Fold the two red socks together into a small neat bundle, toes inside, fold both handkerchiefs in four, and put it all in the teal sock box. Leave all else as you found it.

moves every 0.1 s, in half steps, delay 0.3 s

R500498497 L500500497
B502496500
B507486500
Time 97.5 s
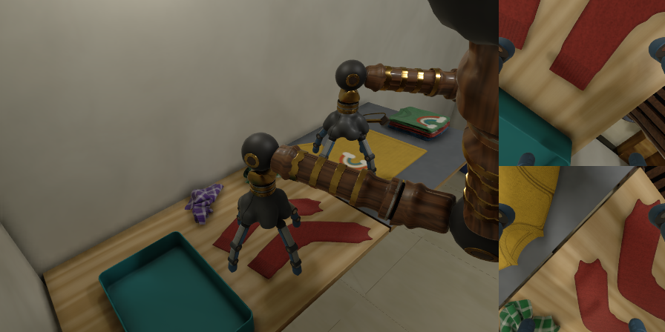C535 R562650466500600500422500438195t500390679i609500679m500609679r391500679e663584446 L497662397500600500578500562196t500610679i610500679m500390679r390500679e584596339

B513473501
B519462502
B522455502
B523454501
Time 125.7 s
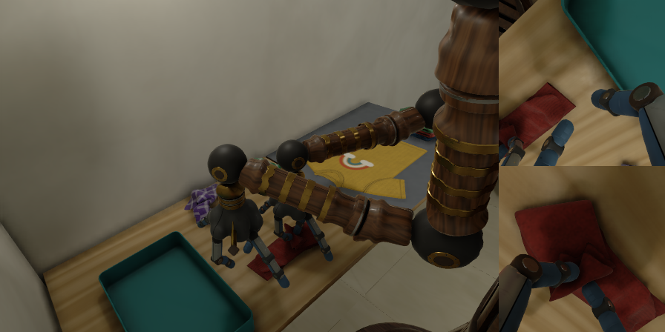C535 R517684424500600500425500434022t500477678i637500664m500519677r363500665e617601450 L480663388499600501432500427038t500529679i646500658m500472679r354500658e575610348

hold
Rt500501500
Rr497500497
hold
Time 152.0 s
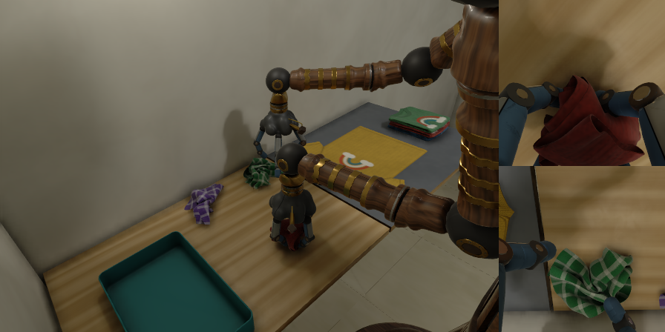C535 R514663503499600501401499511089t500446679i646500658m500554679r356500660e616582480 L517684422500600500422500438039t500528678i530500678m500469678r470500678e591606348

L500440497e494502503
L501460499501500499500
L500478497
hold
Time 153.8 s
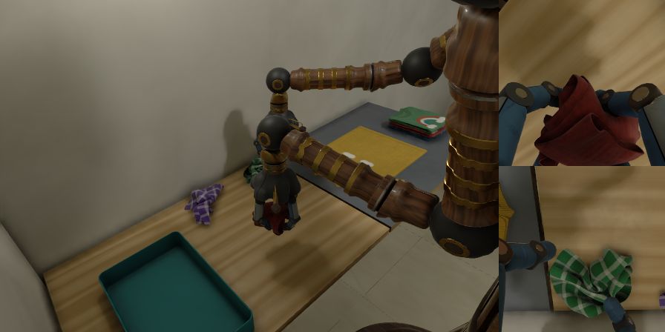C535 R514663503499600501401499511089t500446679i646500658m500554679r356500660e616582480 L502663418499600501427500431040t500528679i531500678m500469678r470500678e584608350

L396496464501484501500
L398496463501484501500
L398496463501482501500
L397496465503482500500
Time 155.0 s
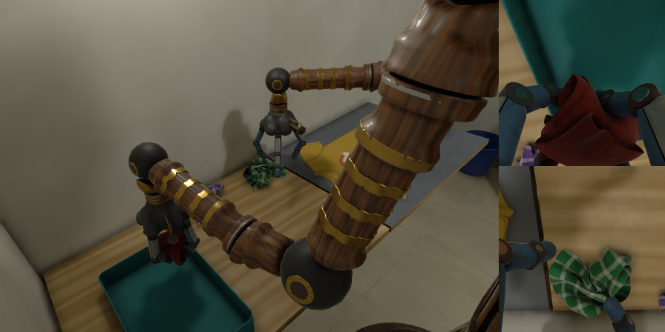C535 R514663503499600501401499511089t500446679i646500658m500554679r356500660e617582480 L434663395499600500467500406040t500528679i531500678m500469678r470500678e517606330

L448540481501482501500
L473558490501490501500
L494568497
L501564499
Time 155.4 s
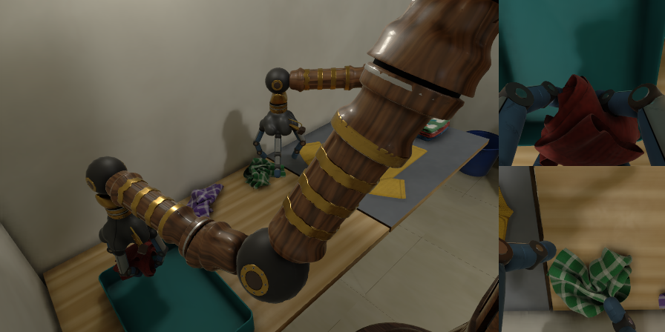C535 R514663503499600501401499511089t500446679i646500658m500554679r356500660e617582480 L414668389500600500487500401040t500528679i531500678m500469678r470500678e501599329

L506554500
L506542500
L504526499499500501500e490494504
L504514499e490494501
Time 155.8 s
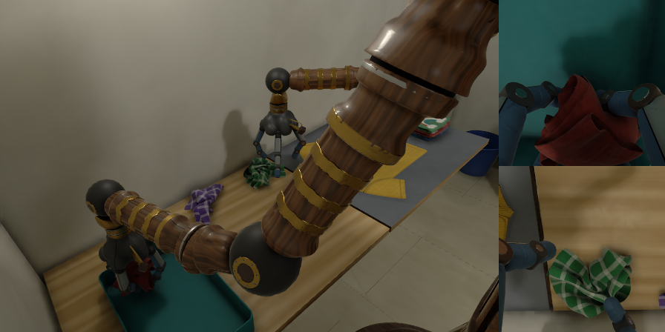C535 R514663503499600501401499511089t500446679i646500658m500554679r356500660e617582480 L411682388501600500490500401040t500528679i531500678m500469678r470500678e498598331

L504506499
hold
hold
hold
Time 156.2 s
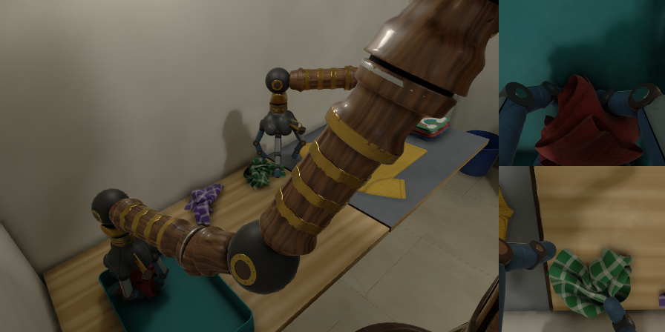C535 R514663503499600501401499511089t500446679i646500658m500554679r356500660e617582480 L412688388500600500490500401040t500528679i531500678m500469678r470500678e497597331

hold
hold
L504496502
hold
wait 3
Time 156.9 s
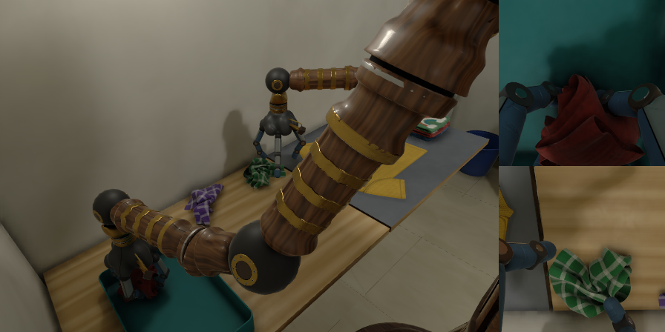C535 R514663503499600501401499511089t500446679i646500658m500554679r356500660e617582480 L412688388500600500490500401040t500528679i531500678m500469678r470500678e498598331

hold
L503496500t500509501i509500501m500491501r491500501
Lt500526501i524500502m500476502r475500502
Lt500534500i533500501m500467501r466500501
Lt500528499i527500500m500473500r472500500
Lr484500499
Lm500494499
Lr498500499
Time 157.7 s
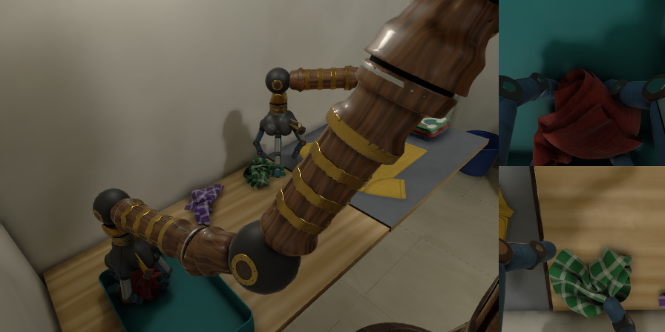C535 R514663503499600501401499511089t500446679i646500658m500554679r356500660e617582480 L412688389500600500490500401084t500552680i551500680m500448680r449500680e498598331

hold
L501496499
L501494499
hold
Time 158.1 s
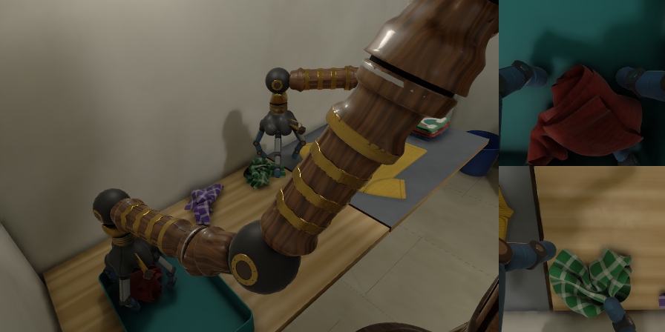C535 R514663503499600501401499511089t500446679i646500658m500554679r356500660e617582480 L412688389500600500490500401114t500567679i567500679m500433679r433500679e498598331

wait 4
L504494499
L504486499
L503472500
L503450500
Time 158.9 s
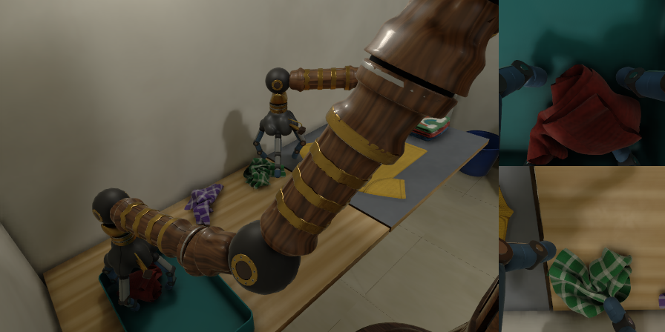C535 R514663503499600501401499511089t500446679i646500658m500554679r356500660e617582480 L412687388500600500490500401114t500567679i567500679m500433679r433500679e498598331

L503430500
L503422500
L503424500
L503442500
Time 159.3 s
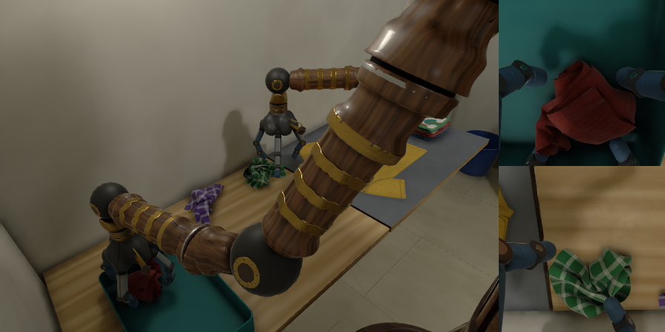C535 R514663503499600501401499511089t500446679i646500658m500554679r356500660e617582480 L412681388500600500490500401114t500567679i567500679m500433679r433500679e499598330

L503462500
L503482500
hold
hold
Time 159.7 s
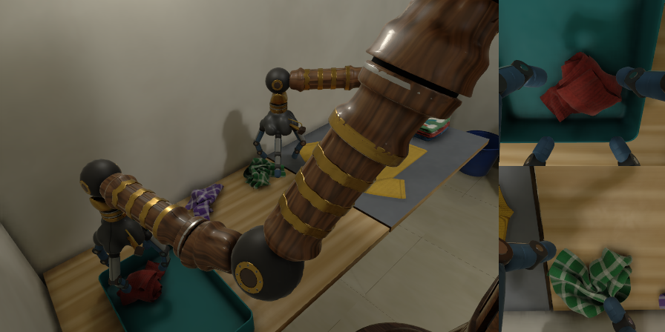C535 R514663503499600501401499511089t500446679i646500658m500554679r356500660e617582480 L412666388499600500490500401114t500567679i567500679m500433679r433500679e499598329

Lt500501500i501500500m500499500r499500500
Lt500507501i512500501m500493501r489500501
Lt500520503i530500501m500480503r468500501
Lt500530502i558500490m500467502r447500494
Lt500530499i554500486m500466498r443500484
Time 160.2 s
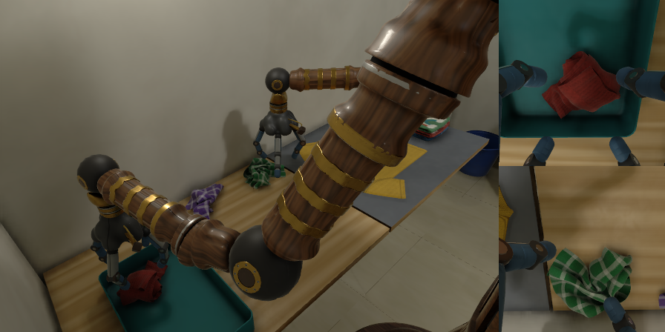C535 R514663503499600501401499511089t500446679i646500658m500554679r356500660e617582480 L412664389500600500490500401115t500567679i567500679m500433679r433500679e498598329

Lt500522497i541500482m500477497r459500482
Li521500487
Lt500506498i512500491r489500492
Lt500502499i507500494r492500494
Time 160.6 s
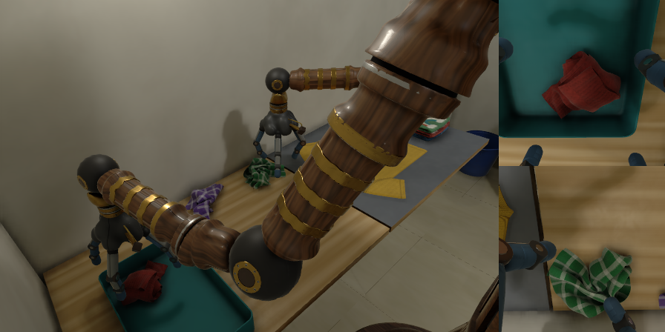C535 R514663503499600501401499511089t500446679i646500658m500554679r356500660e617582480 L412664389500600500490500401177t500598682i620500674m500401681r381500675e498598329

R503498500t500504500m500497500r498500498 Li505500496
R503500503t500506500m500495500 Lr496500497
R501506507t500506500m500495500
R500514511500502500500t500506500m500495500r497500497 Li501500500
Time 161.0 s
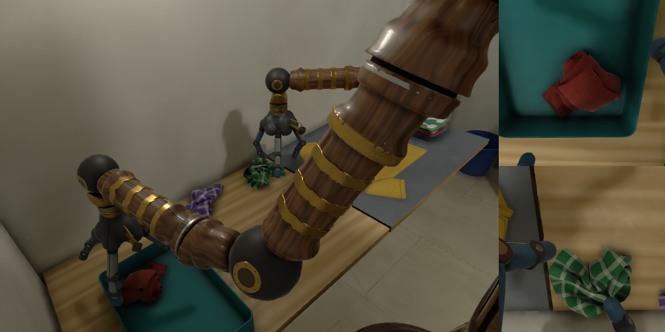C535 R514663503499600501401499511089t500446679i646500658m500554679r356500660e617582480 L412664389500600500490500401196t500610679i642500660m500390679r358500661e498598329

R498518513t500506500m500495500
R498524518500504500500t500506500m500495500
R497528523t500506500m500495500
R497532523500502500500t500506500m500495500
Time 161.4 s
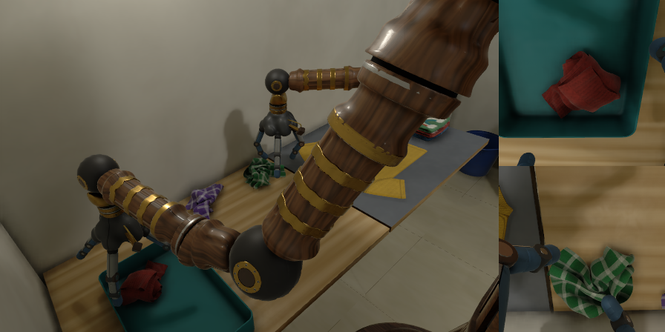C535 R513665505499600501401499512077t500453679i646500658m500549679r357500661e616582480 L412664389500600500490500401196t500610679i646500657m500390679r354500657e498598329

R495534524500502500500t500506500m500495500
R497538523501504501500t500506500m500495500
R498538518501504501500t500506500m500495500
R498538516t500506500m500495500
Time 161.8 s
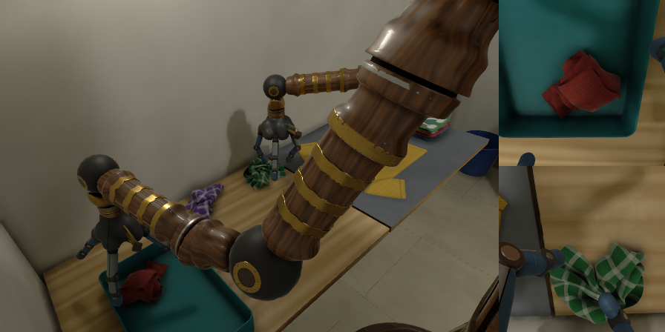C535 R512671509500600500401500514063t500461679i646500658m500543679r358500661e611580480 L412664389500600500490500401196t500610679i646500658m500390679r354500657e498598329

R498536513t500506500m500495500
R501534507t500506500m500495500
R503530503t500506500m500494500
R503524500t500506500m500494500
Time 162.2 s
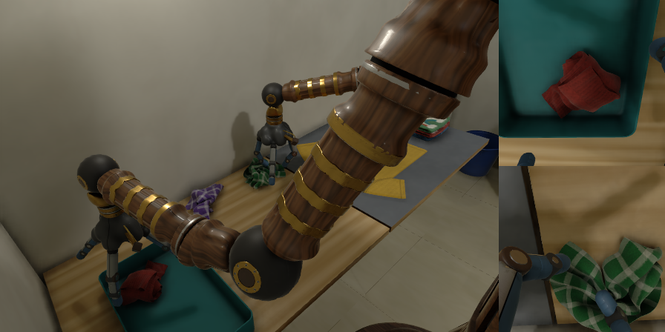C535 R511680514500600500401500516049t500469679i646500658m500537679r358500661e605578479 L412664389500600500490500401196t500610679i646500658m500390679r354500657e498598329

R503520497500502500500t500506500m500494500 L504496499
R503514500t500506500m500494500
R504508499t500506500m500494500
R504502499t500506500m500494500
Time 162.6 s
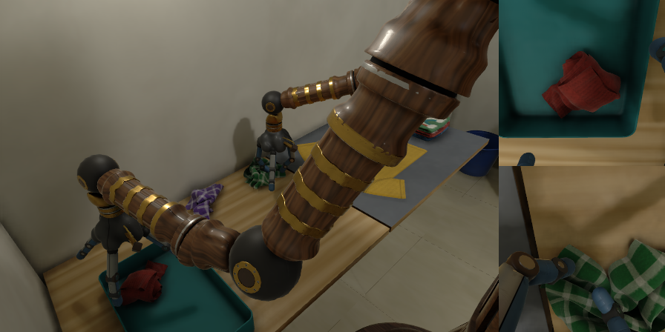C535 R511687515500600500401500516035t500476679i646500658m500531679r358500661e600578476 L412664389500600500490500401196t500610679i646500658m500390679r354500657e498598329

Rt500506500m500494500
Rt500506500m500495500
Rt500506500m500494500
Rt500506500m500495500
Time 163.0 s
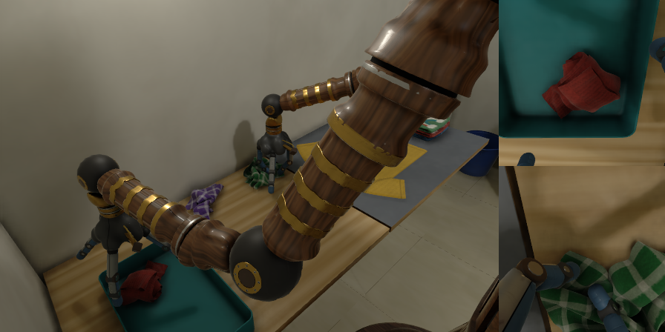C535 R510690515500600500401500517020t500484679i646500658m500524679r358500661e598577475 L412664388500600500490500401196t500610679i646500658m500390679r354500657e498598329

Rt500506500m500495500
Rt500507501m500495500
Rt500506500m500494500
Rm500494499
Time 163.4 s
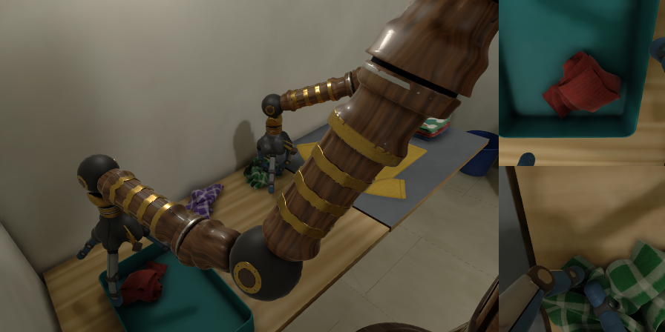C535 R510690515500600500401500517006t500491680i646500658m500517679r358500661e599577475 L412664388500600500490500401196t500610679i646500658m500390679r354500657e498598329

Rm500496498
Rt500516491i497500503m500480488r498500498
R504502499t500529482i493500506m500464474r501500501
R504502499t500538474i493500506m500454461r505500504
Rt500537474i492500506r507500505
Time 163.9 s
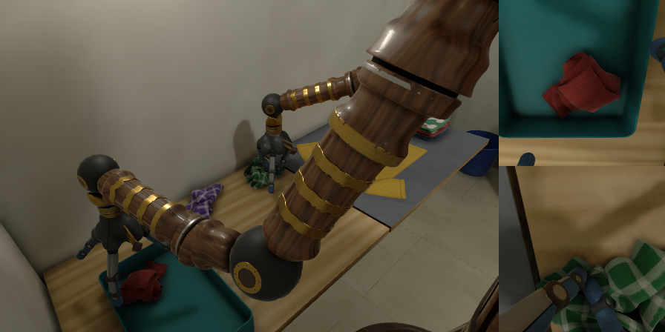C535 R510689515500600501401500517000t500495682i646500658m500514681r358500661e598577475 L412664388500600500490500401196t500610679i646500658m500390679r354500657e498598329

Ri492500506r508500506
Ri492500506r508500506
Ri492500505r508500505
Ri492500505r504500503
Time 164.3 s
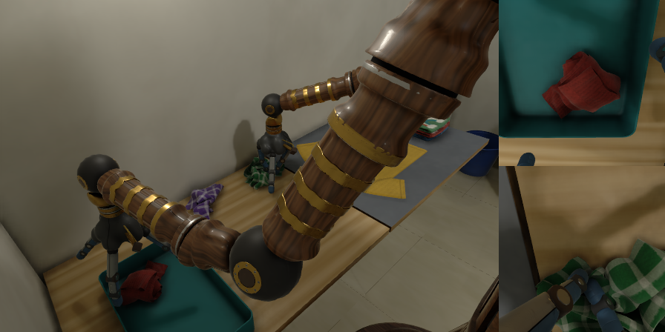C535 R510689515500600500401500517000t500497681i638500664m500515680r363500665e599577476 L412664388500600500490500401196t500610679i646500658m500390679r354500657e498598329

Ri494500504r502500501
R506500497i493500504r502500501
R506496497i495500503r501500500 L504498502
R509492497500498500500i498500501r496500497 L514496509501496501500
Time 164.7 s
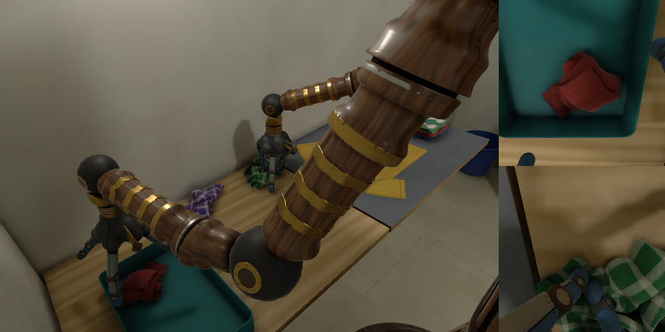C535 R510689515500600501401500517000t500497681i628500671m500514680r372500672e599577476 L412664388500600500490500401196t500610679i646500658m500390679r354500657e498598329

R510486496i498500501 L528494520501490501500
R516478493500496500500 L550494538501480501500e521512513
R521472493500494500500e528504515 L571494554501472501500
R527474491500492500500i498500500 L581494567501466501500
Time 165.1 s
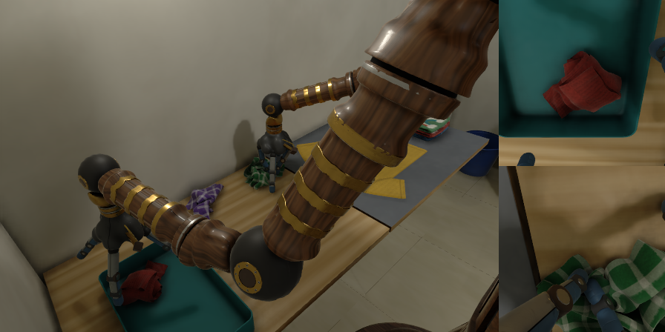C535 R511689515500600501401500517000t500497681i622500675m500515680r378500675e600578476 L413664389500600500491500400196t500610679i646500658m500390679r354500657e499598329

R529480489500488500500 L583494572500464500500
R530488491499486499500i498500501 L582498574500464500500
R528490492499484499500i496500502 L580500575501462499500
R530492491500484500500 L579500577501462499500
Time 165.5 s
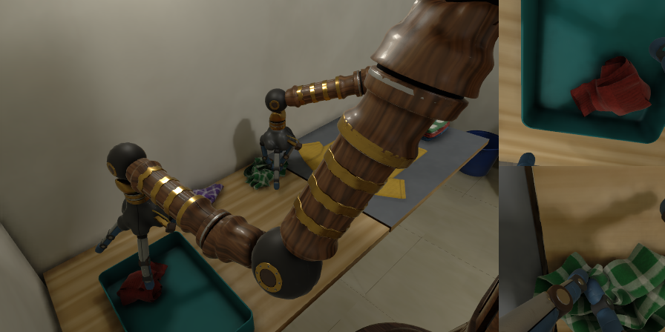C535 R514684513500600501401499513000t500497681i620500675m500515680r377500675e608580478 L426663400499600501511501401196t500610679i646500658m500390679r354500657e508603333

R533494491500484500500i497500501 L579498574501462499500
R533494491500482500500 L580498575501464499500e508500528
R533494491499482499500 L579498577501464499500e502498528
R534496489499484499500 L576498577501464499500e499496531
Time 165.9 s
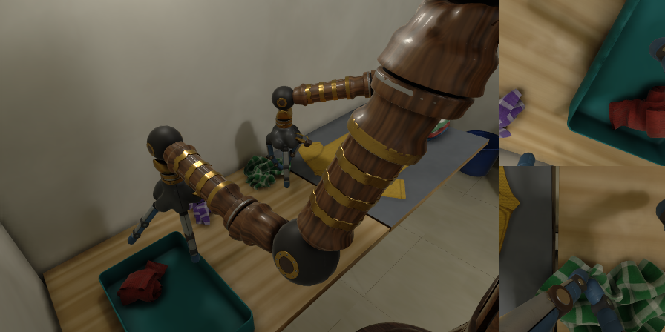C535 R520682511500600501400500501000t500497681i616500677m500515680r377500675e617584479 L443663417499600501539501408196t500610679i646500658m500390679r354500657e515606340

R533498488500484500500 L578500578501464499500e498494535
R533500485500484500500 L578502578501466499500e494492539
R533502485500484500500 L575502578501468499500
R534502484499484499500 L575500578501468499500
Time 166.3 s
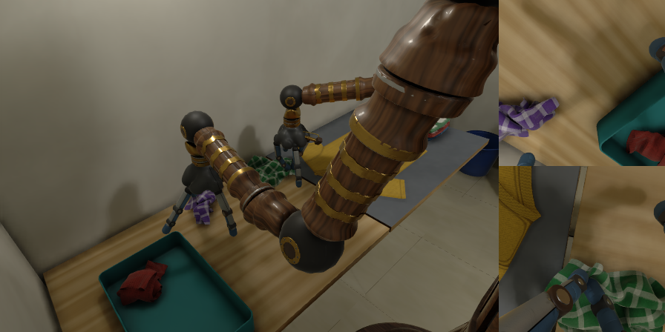C535 R527681509500600501401500488000t500497681i615500677m500515680r377500675e624586478 L460663434499600501563501423196t500610679i646500658m500390679r354500657e518606347

R536500485499486499500 L575500578501466499500
R533502485500486500500 L572500575501468499500
R530502488500486500500 L565500568501472499500
R523500489500490500500 L548500551501478499500
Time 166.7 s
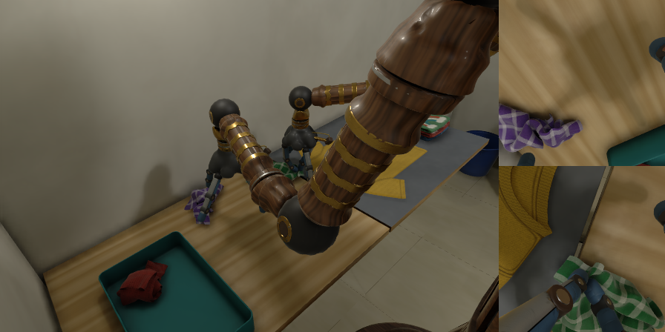C535 R534681507500600501403500476000t500497681i615500677m500515680r377500675e633589477 L476664451499600500581501442196t500610679i646500658m500390679r354500657e517604355

R514500492500494500500e507496507 L529500530503486500500
Re498494510 L514500512
hold
R500496497499500499500
